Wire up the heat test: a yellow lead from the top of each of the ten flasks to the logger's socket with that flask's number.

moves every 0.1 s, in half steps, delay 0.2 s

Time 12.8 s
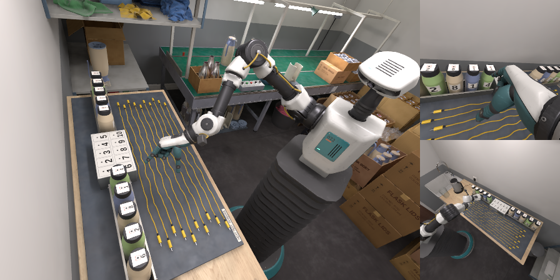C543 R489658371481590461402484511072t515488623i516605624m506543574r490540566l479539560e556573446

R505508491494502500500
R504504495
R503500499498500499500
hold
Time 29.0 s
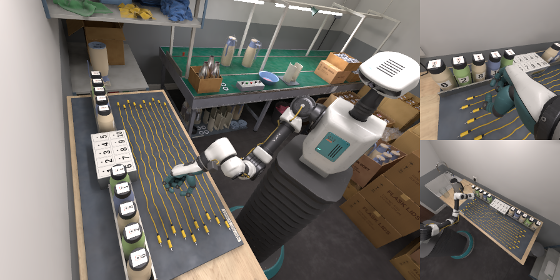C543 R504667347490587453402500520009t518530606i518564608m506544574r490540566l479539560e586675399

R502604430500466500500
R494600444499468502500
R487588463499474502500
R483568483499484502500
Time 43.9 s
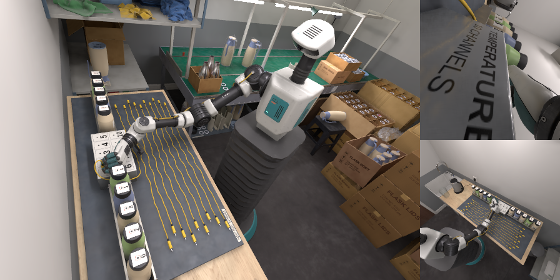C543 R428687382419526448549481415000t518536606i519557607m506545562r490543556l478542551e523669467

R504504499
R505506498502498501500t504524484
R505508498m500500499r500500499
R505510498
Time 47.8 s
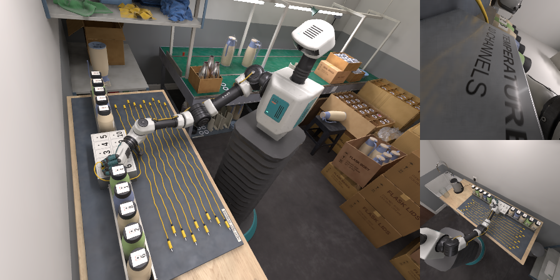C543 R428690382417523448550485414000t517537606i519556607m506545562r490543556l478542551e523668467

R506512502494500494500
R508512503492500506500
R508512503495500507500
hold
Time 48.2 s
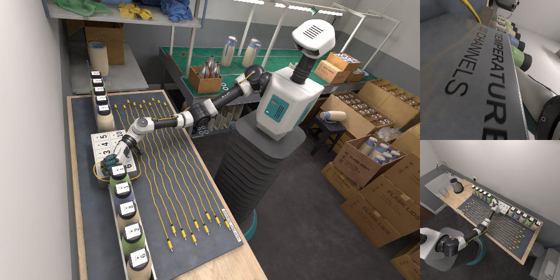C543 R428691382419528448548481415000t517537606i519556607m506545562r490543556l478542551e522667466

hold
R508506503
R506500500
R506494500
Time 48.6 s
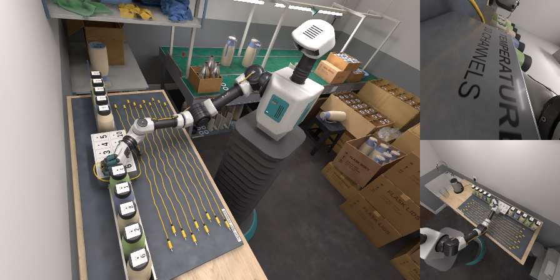C543 R428691382419526448549481415000t517537606i519556607m506545562r490543556l478542551e523668467

R506490500
hold
hold
Rt505519488i504484490
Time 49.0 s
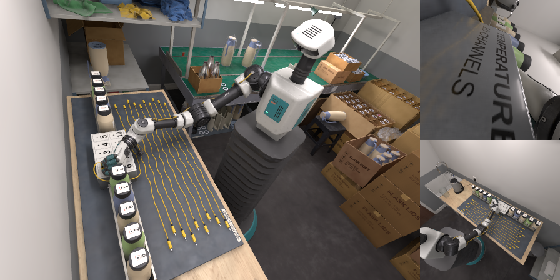C543 R428690382419527448549481415000t518537606i519556607m506545562r490543556l478542551e523668467

Rt502507496i501494497
R506494500t500499500i500501500
Rt500497500i500503500
Rt500495501i500505500
Rt500495501i499506500m500499505r500500503l500499503
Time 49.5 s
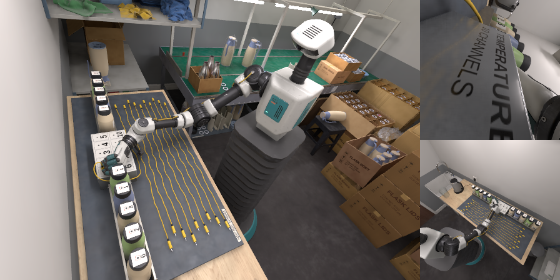C543 R428690382419526448549481415000t518535607i519557608m506545562r490543556l478542551e523668467

Rt499497499i499504500m500499506r500499504
Rt499500499m500501507r500498507l501498506
Rm500500506r500499504l500499503
R504498501t500501500m500500505r499500504
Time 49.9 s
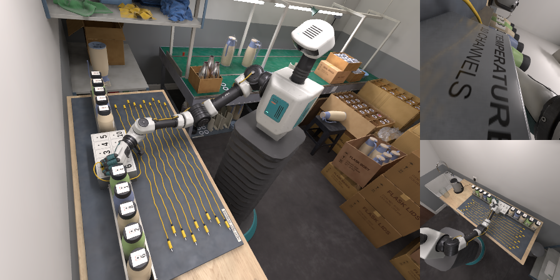C543 R428690382419526448549481415009t518530607i518563608m506544566r490542558l478541553e523668467

Rm500499504r500500502l500500502
Rr500500502
R509494503r500500502
R524490515r500500502l500500502
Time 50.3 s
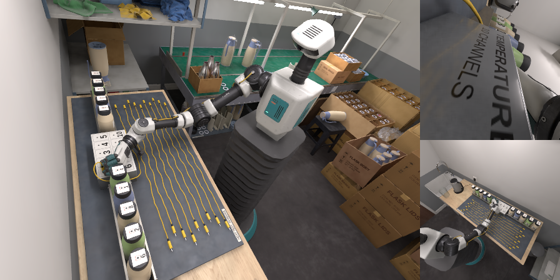C543 R428690382419526448549481415008t517531606i518563608m506544573r490541563l478540556e523668467

R544484526r500499501
R565476538r500499501
R579470545l501500501
R584470549
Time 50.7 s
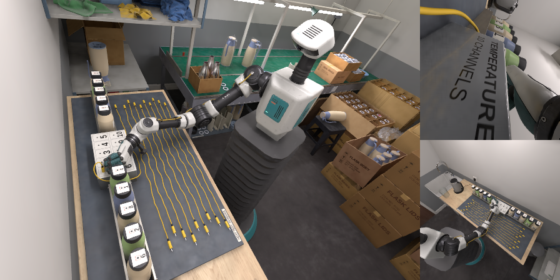C543 R431689384419527448549481415008t517531606i518563608m507543574r490541566l478539559e527674472

R583468547
R571472538
R554480528
R531488515
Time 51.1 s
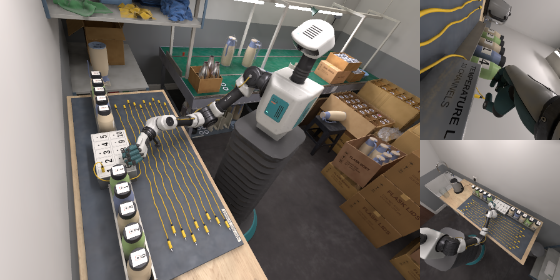C543 R448684394419527448549481415007t517531606i518563608m507543574r490540566l479539560e538684487

R513494505
hold
hold
hold
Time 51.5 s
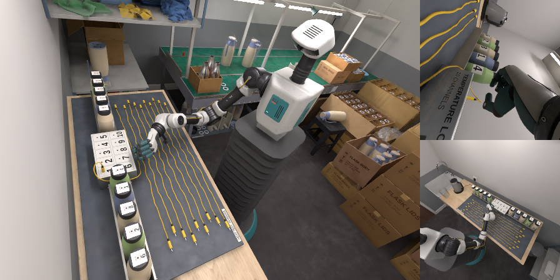C543 R456681399419526448549481415007t517531606i518563608m507543574r490540566l479539560e542686494

hold
B498498500
B492492501
B485484502
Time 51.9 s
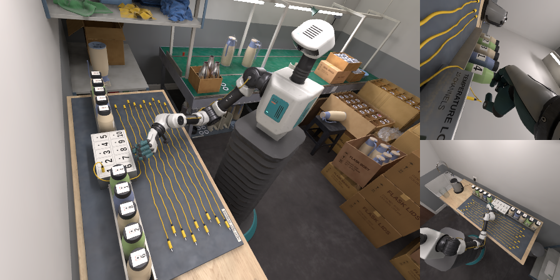C543 R455681398419526448549481415007t517531606i518563608m507543574r490540566l479539560e542686494

R504494508 B479477502
B476473503
B475473503
B477475503
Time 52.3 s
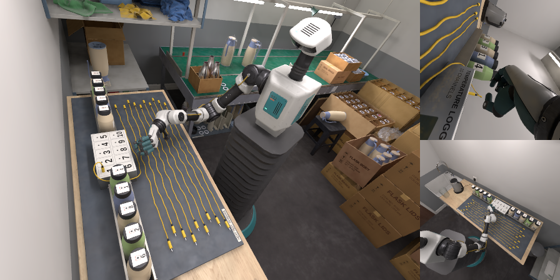C543 R456681405419527448549481415007t517531606i518563608m507543574r490540566l479539560e542686502

B481479502
B487485501
R503498493500500500500 B494494501
hold
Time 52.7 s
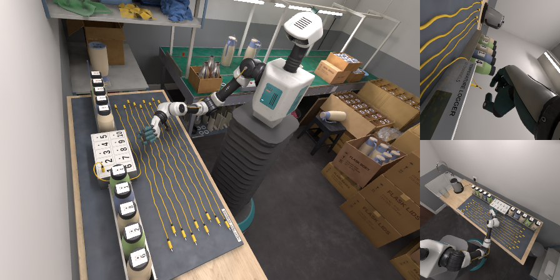C543 R455681421420526447550481416007t517531606i518563608m507543574r490540566l479539560e541686516

hold
hold
hold
hold
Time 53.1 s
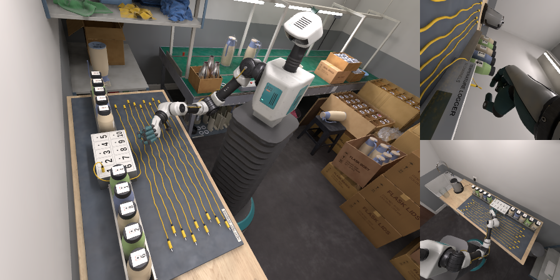C543 R456681421420526446550481416007t517531606i518563608m507543574r490540566l479539560e541686517

hold
hold
hold
hold
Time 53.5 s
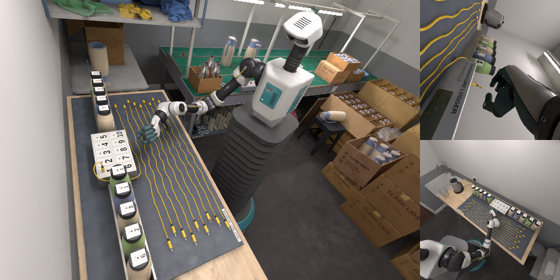C543 R455681422420526446550481416007t517531606i518563608m507543574r490540566l479539560e541686518

hold
R493498519501504498500t500499500i500501500
R483500540502508494500
R469502565504512491500
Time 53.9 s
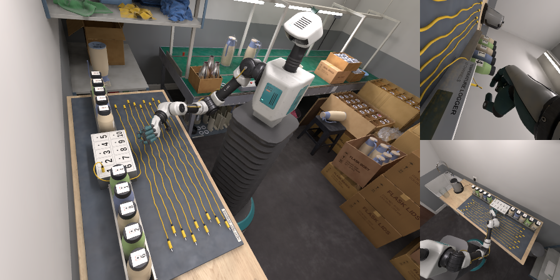C543 R455681422420526447550480415007t517531606i518563608m507543574r490540566l479539560e541686518

R461502581507516488500t500499500
R453504598508522484500
R447504606509524482500
R445506607509524482500
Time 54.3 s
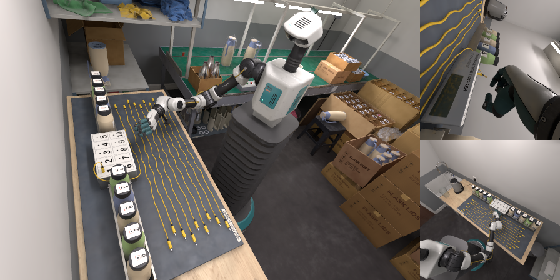C543 R448683436417535456540480410009t517530606i518564608m506543574r490540566l479539560e538683528

R445506607509526482500
R446506610507526481500
R446506610507526481500
R444506609509524482500
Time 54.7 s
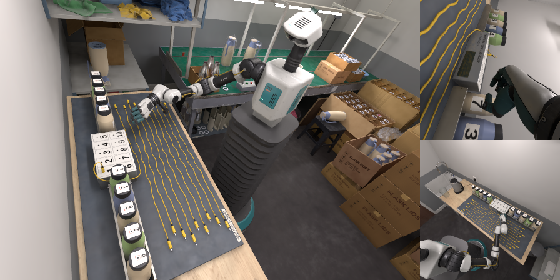C543 R436685460417548473520482404009t517530606i518564608m506543574r490540566l479539560e532672545

R445506607509524482500
R444504609509526482500
R446506610509526482500
R446506610509526482500
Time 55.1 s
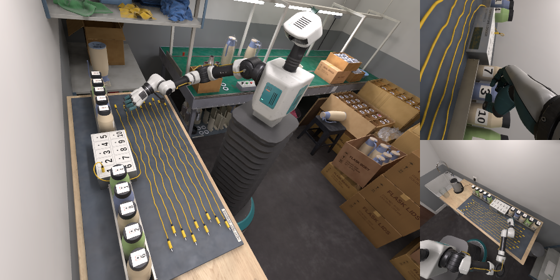C543 R424688484421560490501486401009t517530606i518564608m506543574r490540566l479539560e527658557

R444508609509524482500
R443510607509524482500
R444518599508524484500
R454536572507522486500
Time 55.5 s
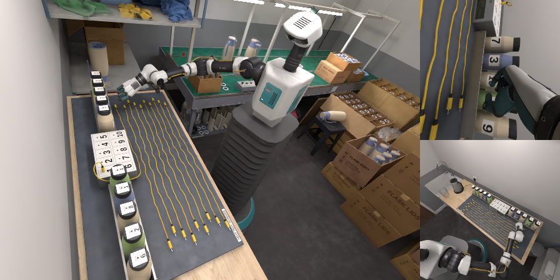C543 R412690508429570507482493402009t517530606i518564608m506543574r490540566l479539560e522647561

R467550537507516488500
R483548504505508493500
R494536487
R502518488502502501500
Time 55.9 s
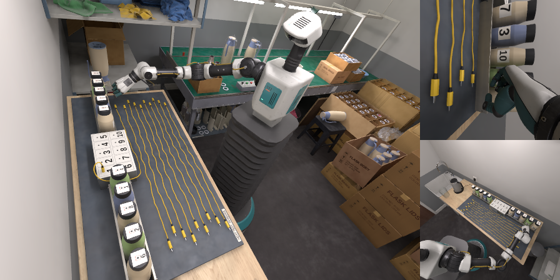C543 R403699522439577519469499405009t517530606i518564608m506543574r490540566l479539560e518652550

hold
hold
hold
hold
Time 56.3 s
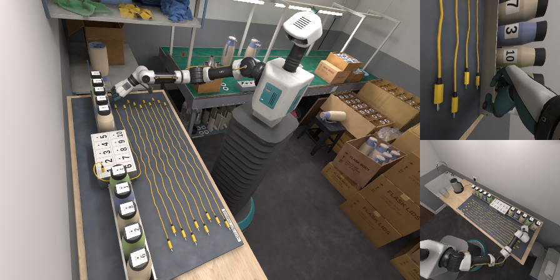C543 R402703520439577521468500405009t517530606i518564608m506543574r490540566l479539560e517656544

R510500480
R516504457500502500500
R525510433500506500500
R531514418500508500500
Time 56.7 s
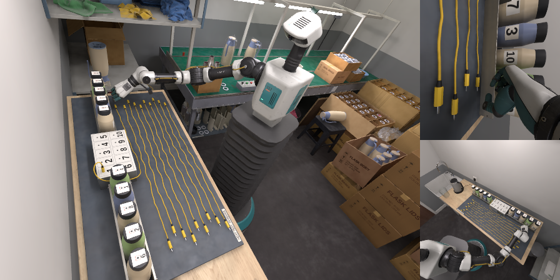C543 R403703518439577521468500405009t517530606i518564608m506543574r490540566l479539560e517656544

R534516410500508500500
R532518414500506500500
R523528438500504500500
R514538469
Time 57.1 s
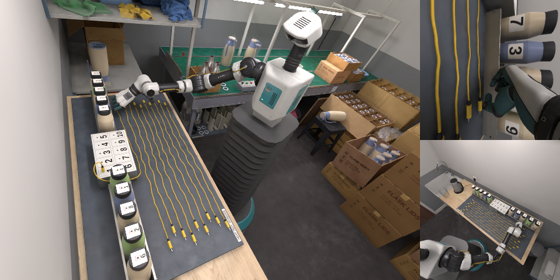C543 R409707501440577524463500407009t517530606i518564608m506543574r490540566l479539560e521665538

R506534489
R504522500
R504516501
R506514500
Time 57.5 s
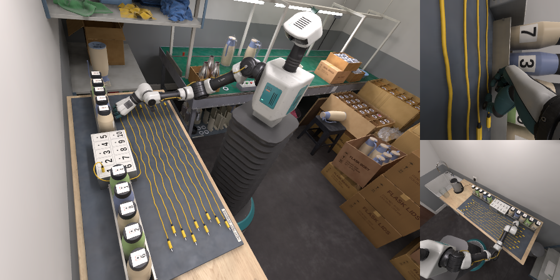C543 R411715495441577525462500408009t517530606i518564608m506543574r490540566l479539560e523671530

hold
R506514500i500500501
R506514500
Rt502500501
hold
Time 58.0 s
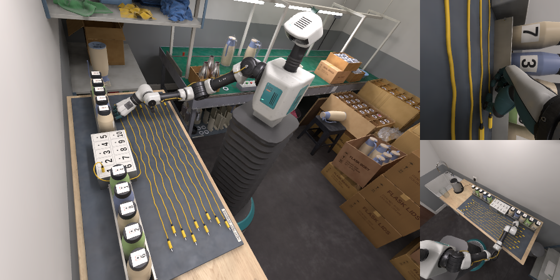C543 R411715495440576524462499408009t516530606i518564607m506543574r490540566l479539560e523671529

Rt501504501i500496501
hold
Rt501504500
Rt501503500i501495500
hold
Rt501498500i501495500
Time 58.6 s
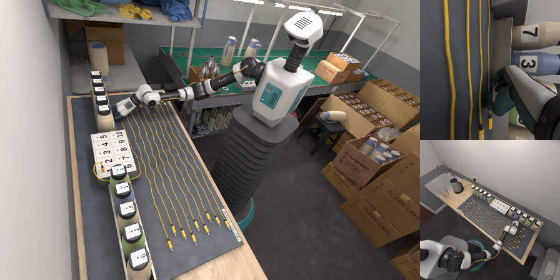C543 R411715495440576524462499408005t517533606i518562608m506543574r490540566l479539560e523671529

Rt501496500
Ri501496501
Ri500496501
Rt501501500i500499500
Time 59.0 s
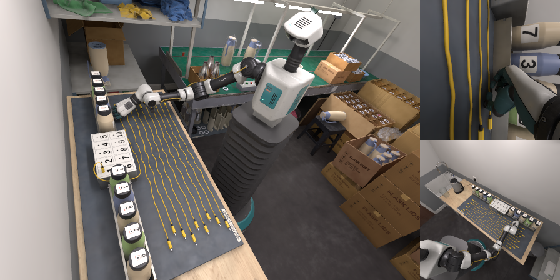C543 R411715495440576524462499408003t517533606i518559607m507543574r490540566l479539560e523671529

Rt501505498i501497498m500500498r500500498l500500498
Rt501509497i501493497m500500497r500500497
Rt501509497i501493497m500500497l501500497
Ri501494498m500500497r500500497
Ri501495499m500500497r500500497l501500497
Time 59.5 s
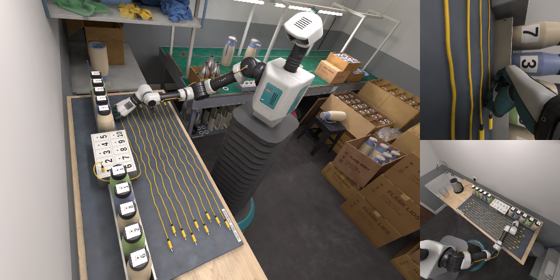C543 R411715495440576524462499408000t517536604i519556605m507543572r490540565l479539558e523671529

Rt501504499m500500497r500500497
R507506503i501495499m500500497r500500497l500500498
R505498504t501505498i501494498m500500497r500500497l500500498
R507488503503504499500t501506498i501493498m500500497l500500498
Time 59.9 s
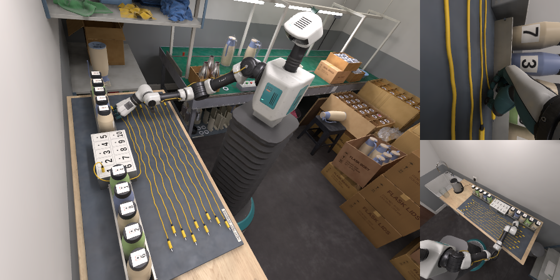C543 R411715495440576524462499408000t518539604i519554605m507544568r490540561l479539555e523671529

R510478502502508501500m500500497r500501498l500501498
R522474498500516500500t501505498i501494498r500501498l500501498
R538480495500526500500t500504499i500496499m500501498
R548488480500534500500t500503499i500497499r499501499l500501499
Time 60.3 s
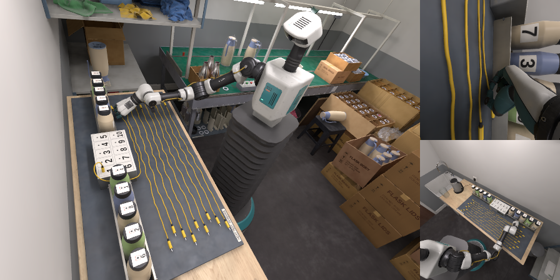C543 R412714495441577526460500408000t518539605i520553606m507544565r490540559l479540553e524671530

R549492461500542500500r499502499
R538496450500544500500t501505498i501495498
R524500447502540501500t501506497
R511506455502532501500r500501499
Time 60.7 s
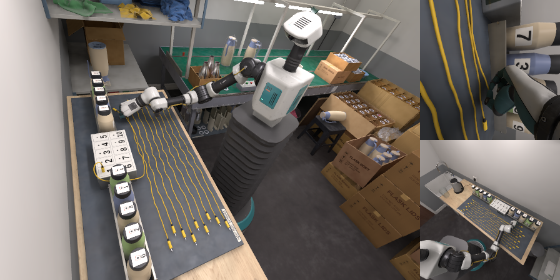C543 R420711492449577539439500421000t517539606i519553607m507545563r490541557l478541551e530677528

R499508470502524501500t501507497i501494497
R496508483500514500500t501504498i501496498
hold
Rt501505498
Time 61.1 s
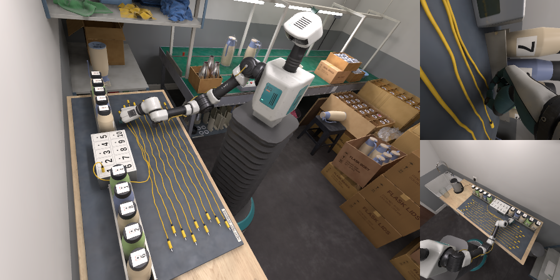C543 R423713484460577550422500437000t518539606i519552607m507545563r490543556l478541551e531680511

Ri500496498m500500501r500500501
hold
hold
hold
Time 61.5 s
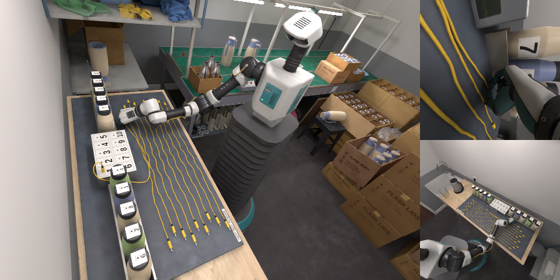C543 R423714483461577551421500439000t518539607i520552608m507545563r490543556l478541551e531680509

hold
Rt500501498i500500498m500500502r500499502l500499501
Rt500495500i499507500m500500504r500497504l501498506
Rt500491500i499511500m500499509r500499505l501498507
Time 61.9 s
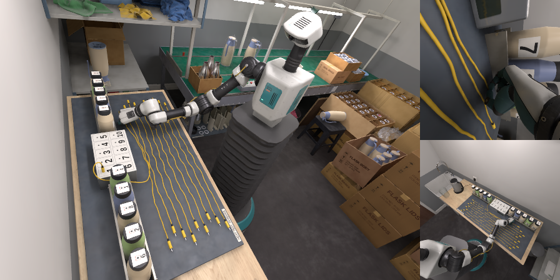C543 R423714483461577551421500439000t517539607i519552608m507544564r490543557l478541551e531680509

Rt500491501i498511501r500499504
Ri499506500m499501504l500500504
Rt500498500m499500503r500500502l500500502
Rr500500502
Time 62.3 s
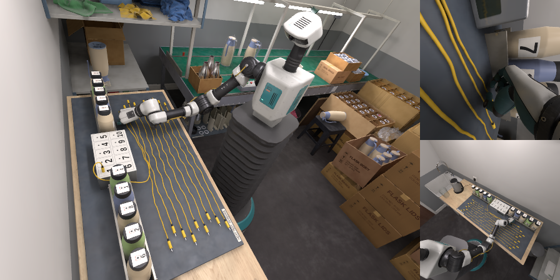C543 R423714483461577551421500439004t517533606i518560608m507544570r490541561l479539557e531680509

Rr500500502
Rr500500502
Rr500500502
hold
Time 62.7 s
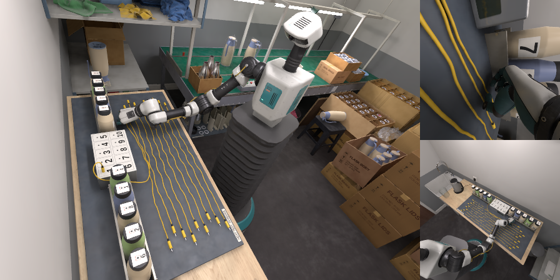C543 R423714483461577551421500439009t517530607i518564608m506543574r490540564l479539560e531680509

hold
R503486499
R503476499
R499464502
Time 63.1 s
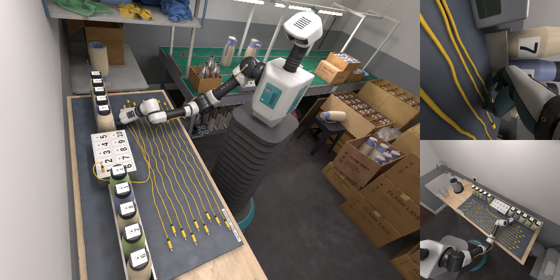C543 R423714483461577551421500439009t517530607i518564608m506543574r490540566l479539560e531680509

R496460509500496500500
R487464540500488500500
R480470571500480500500
R474476591499476502500
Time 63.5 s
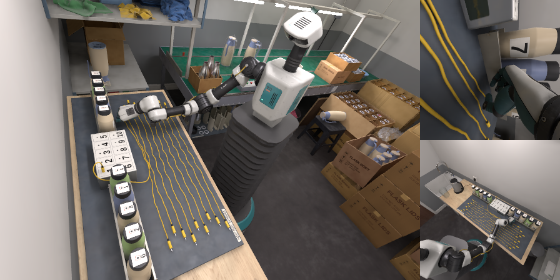C543 R422708483461577550421500438009t517530607i518564608m506543574r490540566l479539560e530679511

R475480589499476502500
R480486571500482500500
R486488548500488500500
R495490524500494500500
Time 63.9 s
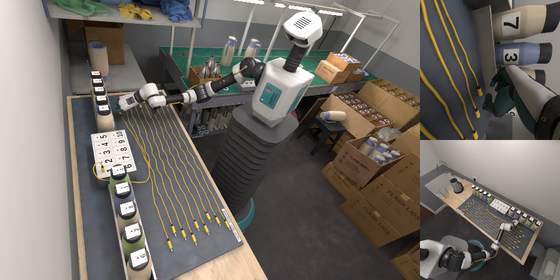C543 R417704497454577545430500428009t517530607i518564608m506543574r490540566l479539560e526674531

hold
R503496499
hold
hold
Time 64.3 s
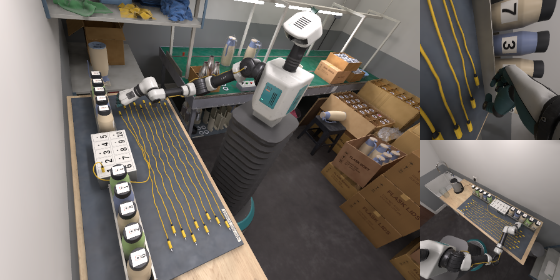C543 R414702506451577541436500423009t517530607i518564608m506543574r490540566l479539560e525670538

hold
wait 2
R497510490500502500500t500502499i500498499
R492526482500506500500t501505498i501496498m500500498r500500498l500500498
R489540477500508500500t500502499i500498499m501500500r500500499l501500500
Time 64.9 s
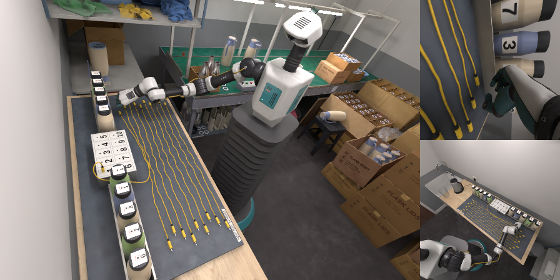C543 R414703506451577541436500423009t517530607i518564608m506543574r490540566l479539560e525670538

R491544478502508501500t501504499i501496499m500500498r500500498l500500498
R496538483t501507498i501494498m500500497r500500497l501500497
R502528494t500498501i500501501m500500501r500500501l500500501
R504518501i499503502l500500502
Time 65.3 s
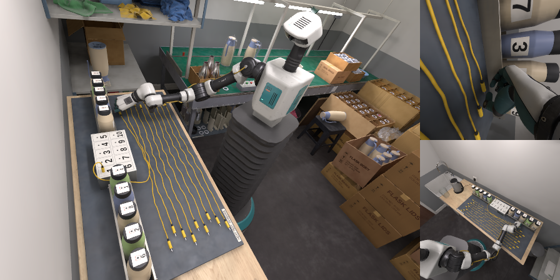C543 R412711502453577543432500426005t518533605i518562606m506543573r490540565l479539559e525673527

R506518502i499504502m500500502r500500502l500500502
R506514500m500501501r500500501l500500501
R508520501
Rt500498502i499502502
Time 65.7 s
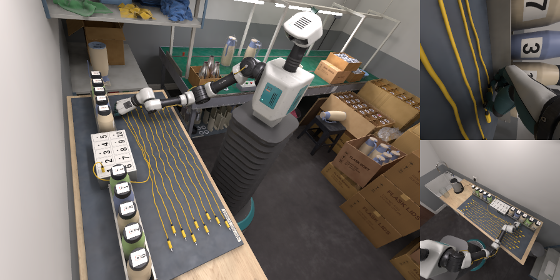C543 R412715501453576544432500427004t518533605i518561607m506543574r490540565l479539559e525674524

R508520501499502497500t500497502
hold
Ri499502503
Rt501497503
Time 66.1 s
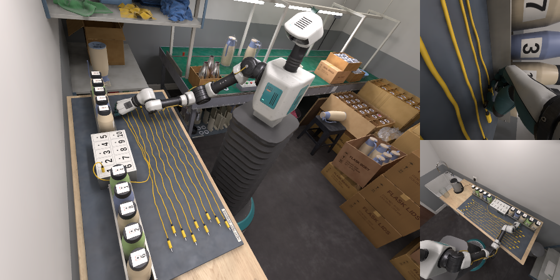C543 R412715501452576543432499427005t517533605i518562606m506544574r490540566l479539560e526674524

Ri499503503
Rt502497502i499503503
Rt502496502
Ri499503503
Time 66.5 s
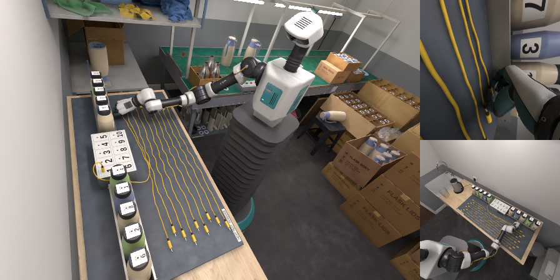C543 R412715501452576543432498427006t516532606i518562607m506544574r490540566l479539560e526675524

Rt503496503
Rt502502501i500497502
Rt501503501i500496501
Rt501504500
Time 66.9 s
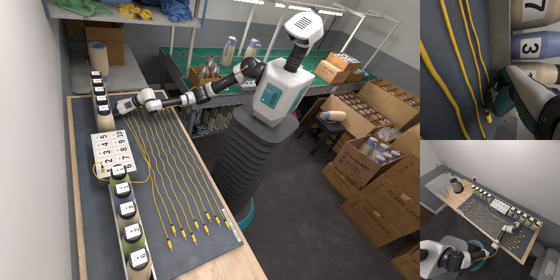C543 R412715501452576543432498427006t516531606i518562607m506544574r490540566l479539560e526674524

R506522502t501504500i501495500
hold
Rt501502500
Rt501501499i500497499
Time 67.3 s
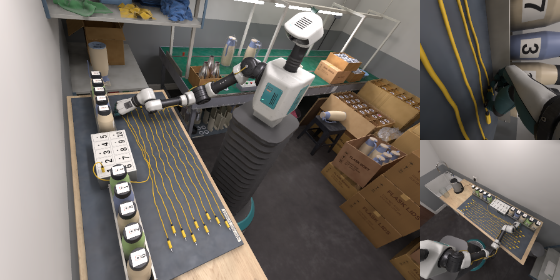C543 R412715501452576543432498427002t516535606i518560607m506544574r490540566l479539560e526674524

Rt502506497i501493497m500500497r500500497l500500498
Rt502511494i502488494l501500497
Rt503511494m500500497r500500497
Rm500500497r500500497l501501497
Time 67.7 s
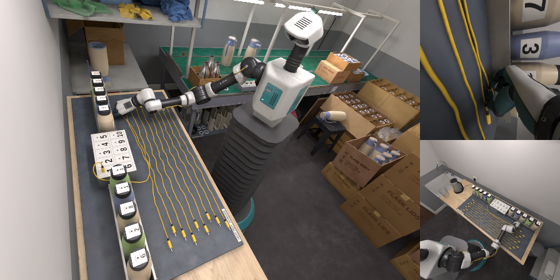C543 R412715501452576543432498427001t516536606i518559607m506544574r490540566l479539560e526674524

Rm500500497r500500497
Rm500500497r500500497l500500498
Rm500500497r500500497l500500498
R507516503
